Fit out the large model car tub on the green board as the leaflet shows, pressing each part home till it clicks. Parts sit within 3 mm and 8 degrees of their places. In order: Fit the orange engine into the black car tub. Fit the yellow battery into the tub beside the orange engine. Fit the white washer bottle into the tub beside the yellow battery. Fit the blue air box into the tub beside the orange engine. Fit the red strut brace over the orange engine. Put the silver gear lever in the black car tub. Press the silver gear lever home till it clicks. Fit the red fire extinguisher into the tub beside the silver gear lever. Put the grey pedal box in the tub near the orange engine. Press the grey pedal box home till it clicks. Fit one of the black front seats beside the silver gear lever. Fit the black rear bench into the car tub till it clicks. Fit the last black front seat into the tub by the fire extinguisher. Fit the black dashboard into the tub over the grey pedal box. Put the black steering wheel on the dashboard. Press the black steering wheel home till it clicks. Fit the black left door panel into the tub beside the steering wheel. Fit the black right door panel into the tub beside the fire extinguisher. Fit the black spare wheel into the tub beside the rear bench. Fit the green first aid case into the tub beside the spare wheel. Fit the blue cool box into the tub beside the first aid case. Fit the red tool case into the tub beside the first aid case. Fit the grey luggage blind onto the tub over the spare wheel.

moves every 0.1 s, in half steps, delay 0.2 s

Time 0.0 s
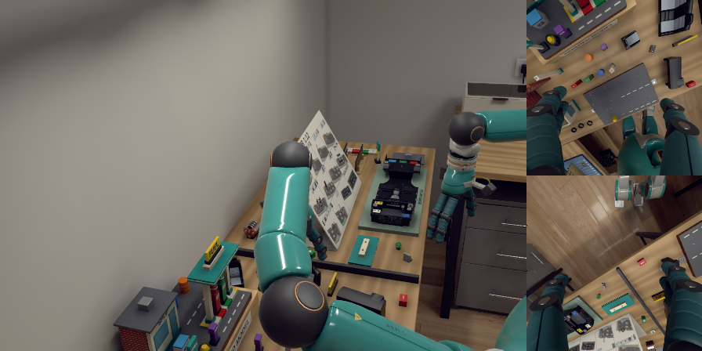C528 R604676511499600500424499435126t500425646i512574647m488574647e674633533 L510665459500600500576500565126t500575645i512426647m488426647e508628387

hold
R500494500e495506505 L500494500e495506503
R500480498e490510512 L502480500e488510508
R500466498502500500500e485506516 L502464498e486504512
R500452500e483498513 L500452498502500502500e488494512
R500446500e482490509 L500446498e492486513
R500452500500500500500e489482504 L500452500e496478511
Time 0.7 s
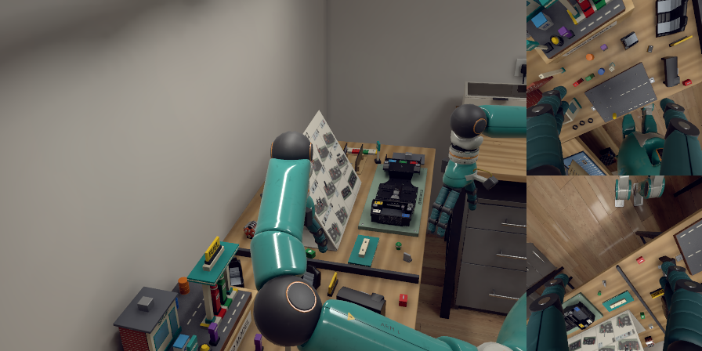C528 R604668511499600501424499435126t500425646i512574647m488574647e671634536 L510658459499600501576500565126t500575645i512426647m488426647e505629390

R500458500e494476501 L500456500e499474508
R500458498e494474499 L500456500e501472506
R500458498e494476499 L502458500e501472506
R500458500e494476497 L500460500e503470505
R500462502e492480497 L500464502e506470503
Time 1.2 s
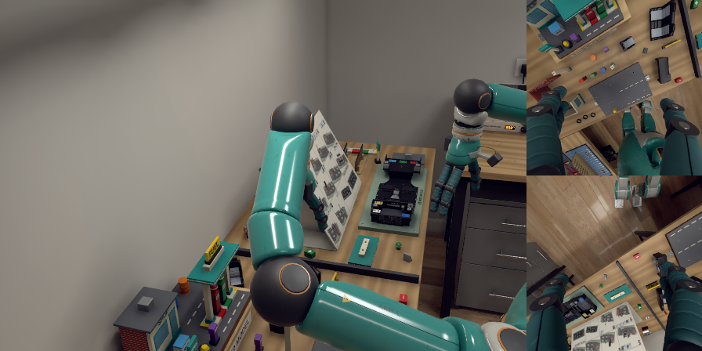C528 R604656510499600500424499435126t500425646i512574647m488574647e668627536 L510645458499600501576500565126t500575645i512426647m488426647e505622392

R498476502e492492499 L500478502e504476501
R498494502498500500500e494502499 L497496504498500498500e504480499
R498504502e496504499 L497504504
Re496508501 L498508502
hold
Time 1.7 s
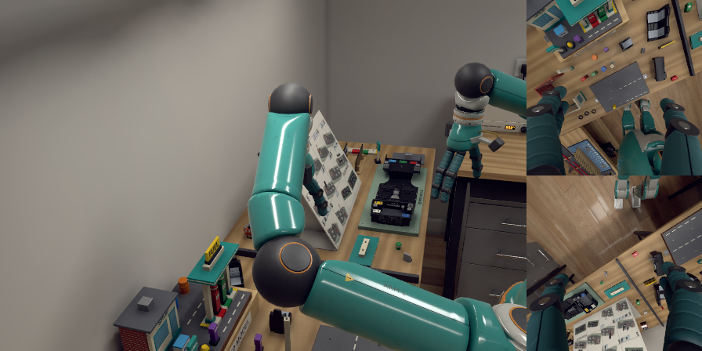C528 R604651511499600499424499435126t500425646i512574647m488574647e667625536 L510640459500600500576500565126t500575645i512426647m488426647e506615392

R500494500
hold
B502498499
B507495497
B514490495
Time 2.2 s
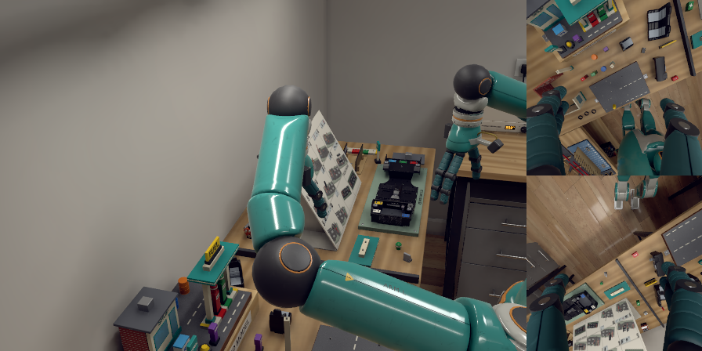C528 R604651511499600500424499435126t500425646i512574647m488574647e667626536 L510640459500600501576500565126t500575645i512426647m488426647e506616393

B521485492
B527480489
B533476487
B538473486
B542470484
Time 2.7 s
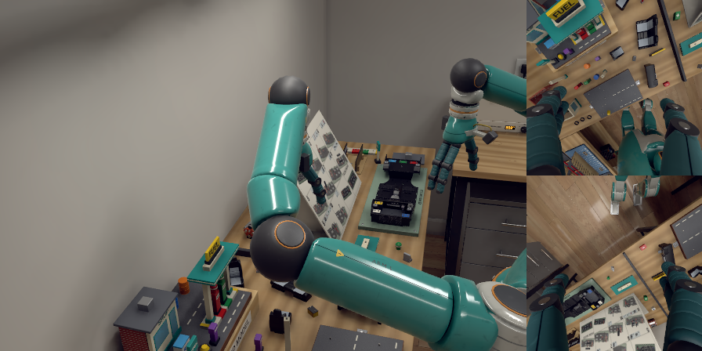C528 R606651527499600500422499438126t500425646i512574647m488574647e670626550 L510640478500600501578500563126t500575645i512426647m488426647e505616412

B545467482
B547465481
B549463481
B551462480
B552462480
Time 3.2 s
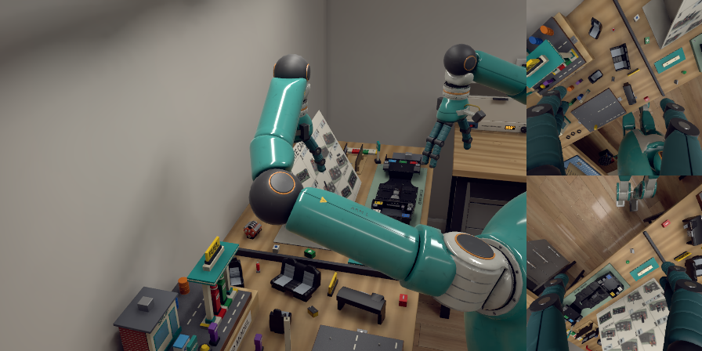C528 R613651560499600500418499443126t500425646i512574647m488574647e678626579 L514640518500600501582500557126t500575645i512426647m488426647e504616452

B551462480
B550463480
B547465481
B544468483
B540471484
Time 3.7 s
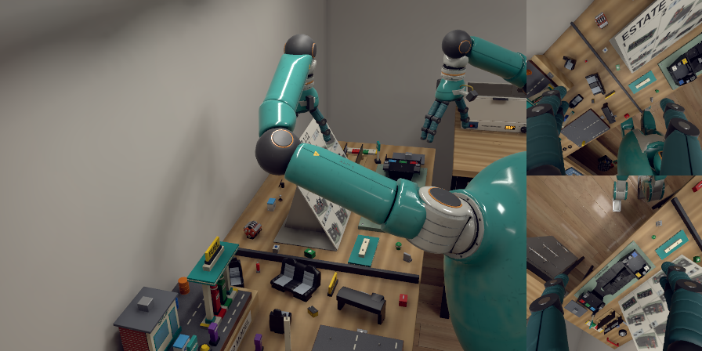C528 R623651596499600500413499450126t500425646i512574647m488574647e689626609 L521640561500600500586500551126t500575645i512426647m488426647e506616496

B536474486
B531477488
B525481490
B519486492
B513491495
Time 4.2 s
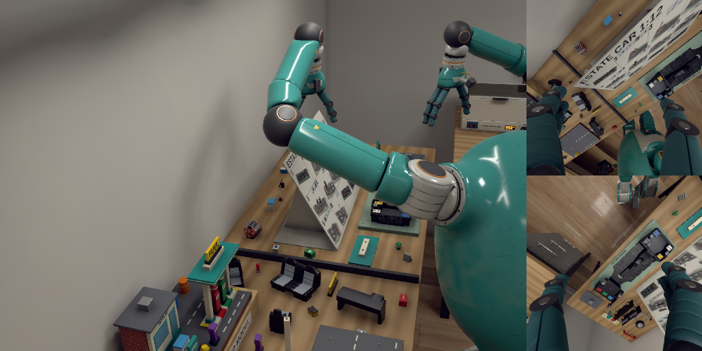C528 R631651620499600500411499454126t500425646i512574647m488574647e698626629 L528640590500600500588500547126t500575645i512426647m488426647e509616526

hold
hold
hold
hold
hold
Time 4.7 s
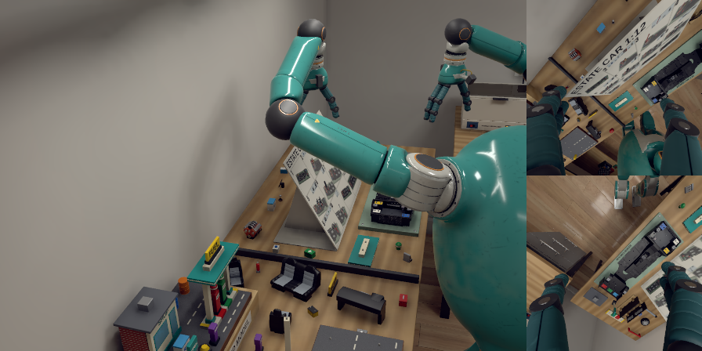C528 R633650623499600500411499455126t500425646i512574647m488574647e700626633 L529640594500600501589500546126t500575645i512426647m488426647e510616531

hold
hold
hold
hold
hold
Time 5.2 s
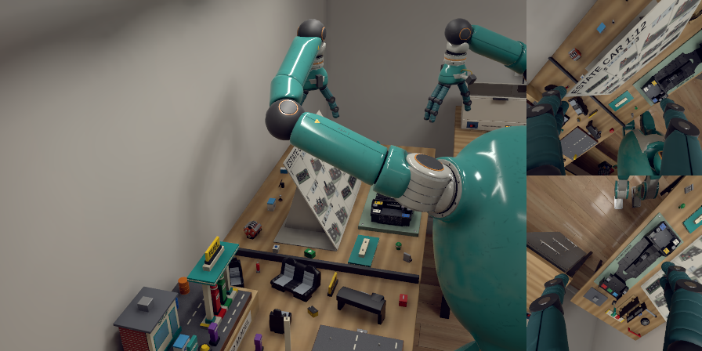C528 R633651623499600500411499455126t500425646i512574647m488574647e700626633 L529640595500600501589500546126t500575645i512426647m488426647e510616531

L493502503500488500500t500496500i500504500m500504500e501492494
L487506506500474500500t500488500i500512500m500512500e504482491
L481508507498460502500t500488500i500512500m500512500e506476487
L474512509498446502500t500490500i500511500m500511500e510470490
L465512514500432502500t500493500i500511500m500511500e507480493
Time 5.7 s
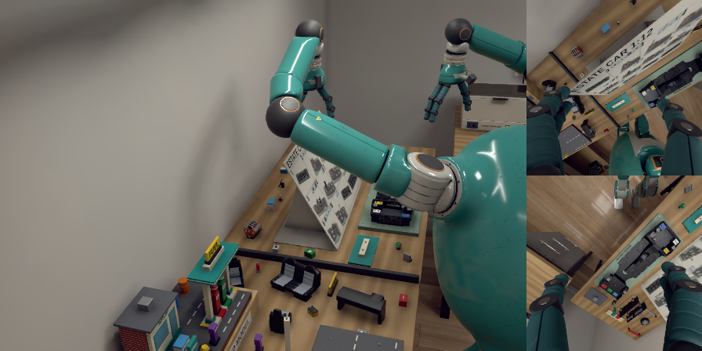C528 R633651623499600500411499455126t500425646i512574647m488574647e700626633 L526642596500600500579501561112t500565646i512436647m488436647e511613530

L461516513500424502500t500494500i500511500m500511500e502498502
L459518515500418502500t500494500i500511500m500511500e501504508
L456520516497414504500t500494500i500511500m500511500e504500509
L456520516497414504500t500493500i500511500m500511500
L458518517499414504500t500492500i500511500m500511500
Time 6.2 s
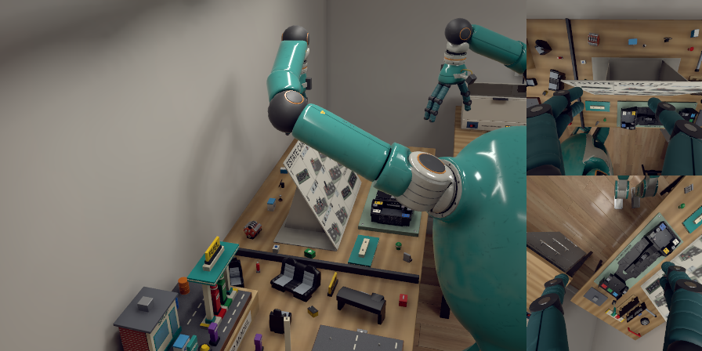C528 R633650623499600500411499455126t500425646i512574647m488574647e700626633 L516646600499600498519503598087t500556646i512451647m488451647e512610530

L459518515501414506500t500491500i500510500m500510500
L457520513499414506500t500491500i500505500m500505500
L458518509499416506500t500491500i500504500m500504500
L461518503501414506500t500492500
L464518498501414506500t500498499i500505499m500505499
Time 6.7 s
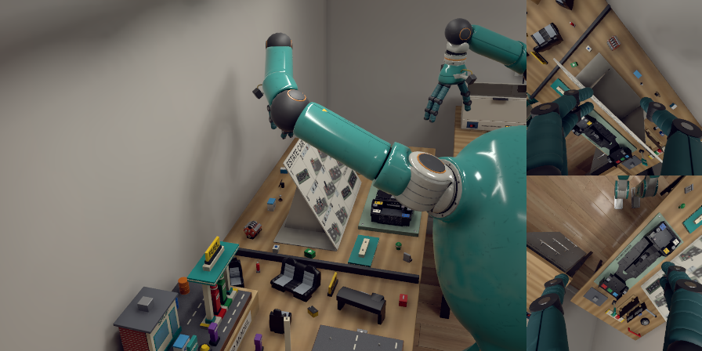C528 R633651623499600500411499455126t500425646i512574647m488574647e700626633 L504651603497600495442502581063t500543646i512463647m488463647e513612535

L463520493501414506500t500485497i500514497m500514497
L466518488501416506500t500496499i500503499m500503499
L467518482501414508500t500499500i500496500m500496500e494500487
L468518476501414508500t500504501e493498484
L470518472501414508500i500495501m500495501e492500478
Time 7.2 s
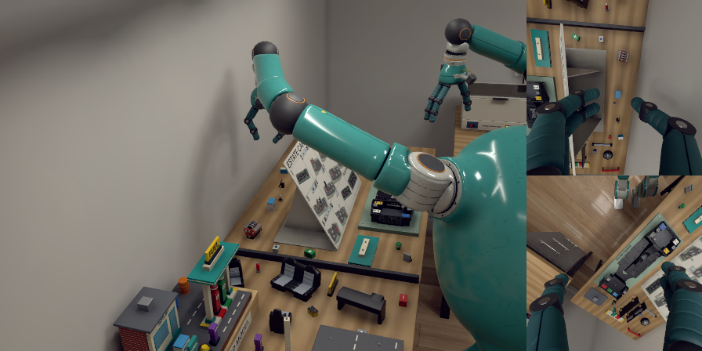C528 R633651623499600500411499455126t500425646i512574647m488574647e700626633 L494656601496600493401497513047t500534645i512470646m488470646e512613534

L471524468501414508500e489504472
L472532466503414509500e486506467
L472556464503416509500
L474580465503418509500
L479602472501434506500
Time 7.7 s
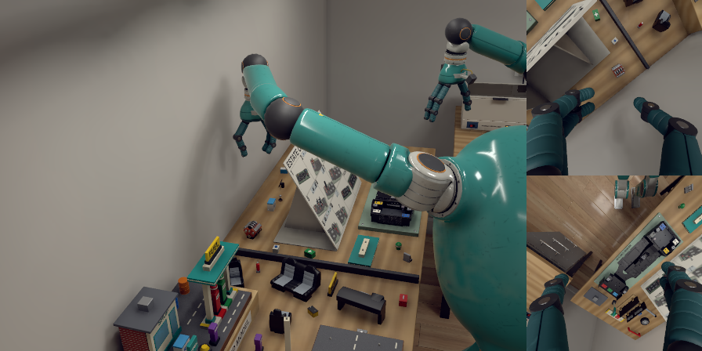C528 R633651623499600500411499455126t500425646i512574647m488574647e700625633 L486665592495599491422490438055t500536645i512465646m488465646e508615526

L484616479501452504500
L490620488501470504500
L497612493502484502500
L500594498
L500574500
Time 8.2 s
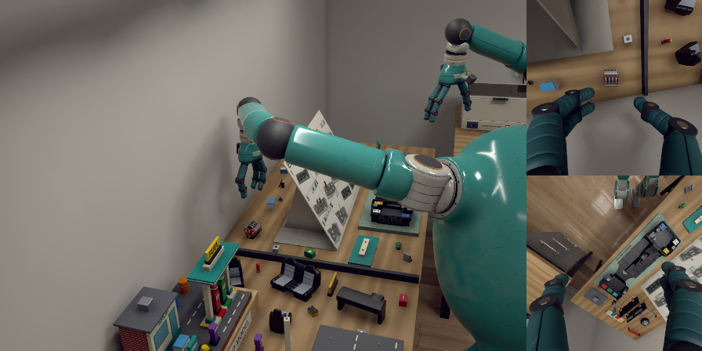C528 R633651623499600500411499455126t500425646i512574647m488574647e700626633 L482695587494599490454488412055t500536645i512465646m488465646e504625522

L500552500
L500532500
L500516500
L500508500
L500504500
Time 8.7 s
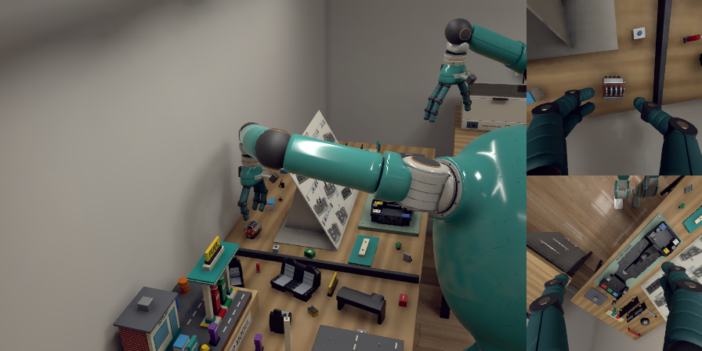C528 R633651623499600500411499455126t500425646i512574647m488574647e700625633 L482708587494599490454488412055t500536645i512465646m488465646e503630524

hold
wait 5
L498500498
hold
hold
hold
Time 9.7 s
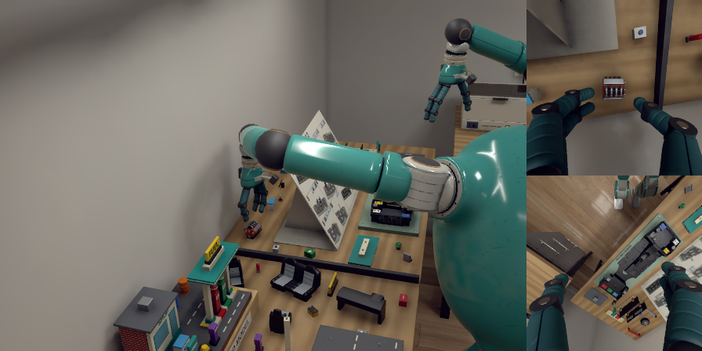C528 R633651623499600500411499455126t500425646i512574647m488574647e700626633 L482709587494599490454488412055t500536645i512465646m488465646e503630523

L499512496500498498500
L497524493
L497534493500498498500
L500538498
L500530498
L500518500
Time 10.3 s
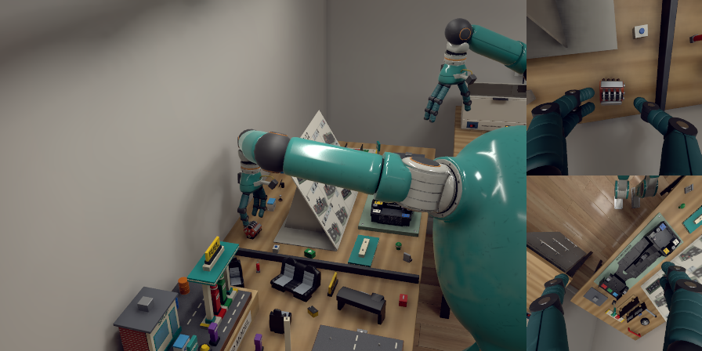C528 R633651623499600500411499455126t500425646i512574647m488574647e700626633 L482714586495599490455489411055t500536645i512465646m488465646e502633524

L500510500
L500506500
hold
hold
Lt500496500i500504500m500504500
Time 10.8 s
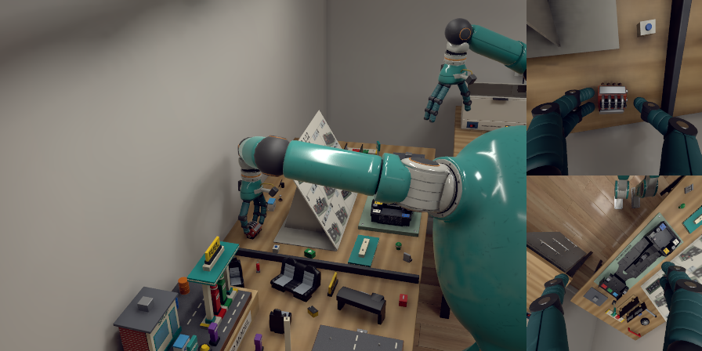C528 R633651623499600500411499455126t500425646i512574647m488574647e700625633 L481718586495599490455489411055t500536645i512465646m488465646e502635524

Lt500495500i500505500m500505500
Li500505500m500505500
Lt500495500i500505500m500505500
Lt500495500i500505500m500505500
Lt500495500i500505500m500505500
Lt500495500i500505500m500505500
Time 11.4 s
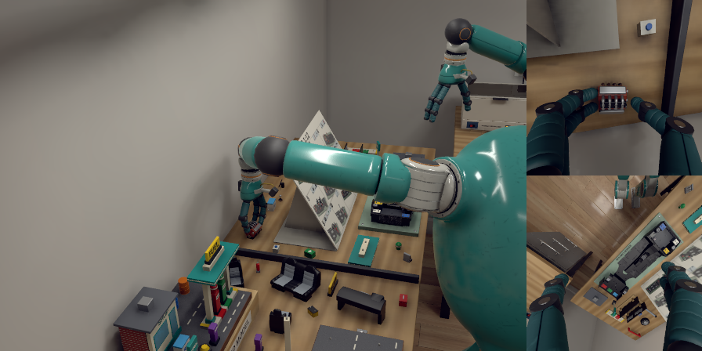C528 R633651623499600500411499455126t500425646i512574647m488574647e700626633 L482718586495599490455489411043t500531645i512470647m488470647e502635524

L500502500t500495500i500505500m500505500
Lt500496499i500503499m500503499
Lt500486495i500510497m500510497
Lt500476490i500518494m500518494
Lt500474489i500520493m500520493
Lt500474489i500521493m500521493
Lt500475490
hold
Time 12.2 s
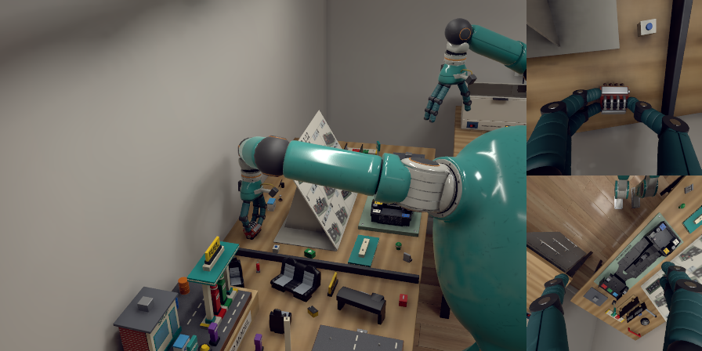C528 R633651623499600500411499455126t500425646i512574647m488574647e700626633 L482718586495599490455489411033t500525645i512475646m488475646e502635524

L500500500
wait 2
R511514504500510500500e521498496 L500484500
R523530508500524500500e545490488 L500464500
R536546513500536500500e560486480 L500442500
R547558519500546500500e571494476 L500422502
R559576523498558500500 L500406500
R566586526500568500500 L500384502
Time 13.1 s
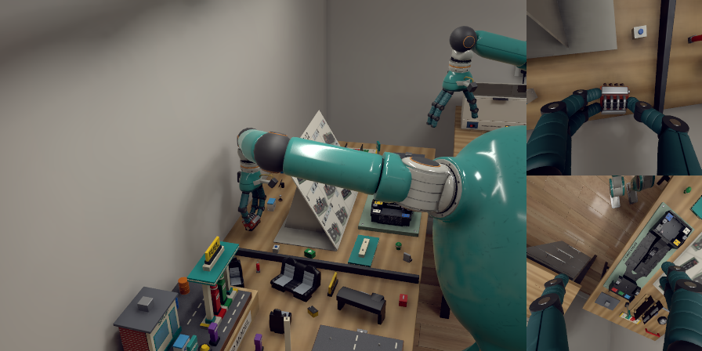C528 R640660626499600500402499479126t500425646i512574647m488574647e712624629 L482707586495599490455489411033t500525645i512475646m488475646e503630522

R568588527500568500500 L500374500
R563582524500564500500 L500370500e514452499
R549564519500550500500 L502370500500504500500
R536546513500536498500 L504372501498510500500
R523528508500524498500 L512372502498524498500
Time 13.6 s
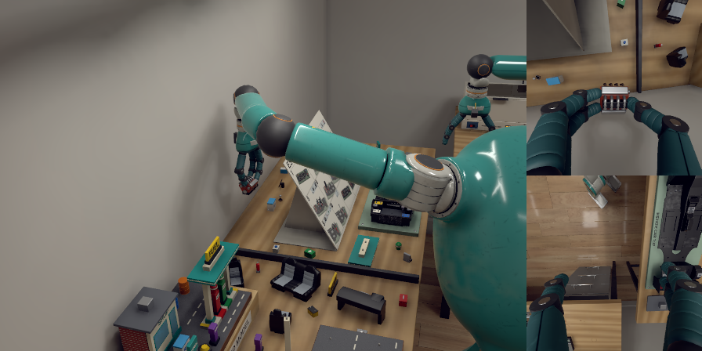C528 R657682632499600500407499537126t500425646i512574647m488574647e731629620 L482673586495599491454490412033t500525645i512475646m488475646e505618520

R515520507500516500500 L526378505497540495500
R508510503500508500500 L540400505495562495500
L550426507495580493500e518470511
L552456505496586491500e516470501
L552480505496588491500e509482496
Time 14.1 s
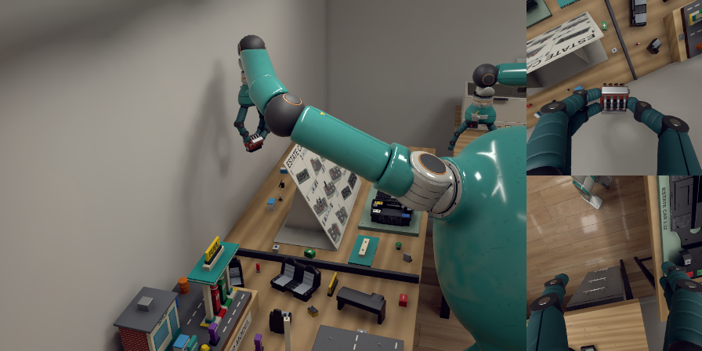C528 R661687634500600500413500549126t500425646i512574647m488574647e734630618 L490644587496599490419491442033t500525645i512475646m488475646e511609524

R500500500 L554496506496588491500e503492496
L554500506496588489500e502494498
L554502506496588489500e507488497
L554502506496588491500e506490499
L554500506497588491500
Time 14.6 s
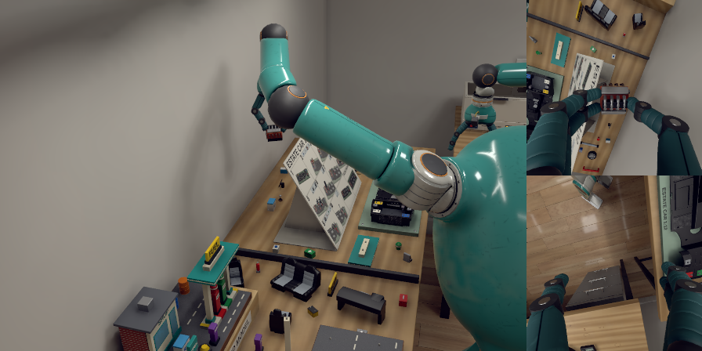C528 R660687634500600500413500549126t500425646i512574647m488574647e734630618 L505642588496599490402498521033t500525645i512475646m488475646e512605523

L554502506496588489500
L552502505496588489500
L552500507496588489500
L554500506496588491500e506494509
L554502506496588491500e513482508
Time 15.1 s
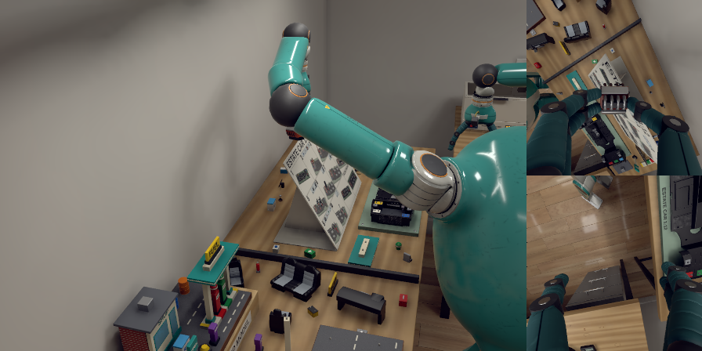C528 R660687634500600500413500549126t500425646i512574647m488574647e734630618 L519642590496599490451507587033t500525645i512475646m488475646e513605525

L554500506496588489500e510488510
L554502506496588489500e506498511
L552502505498588489500
L552500505498588489500
L552500505496588491500e511496520
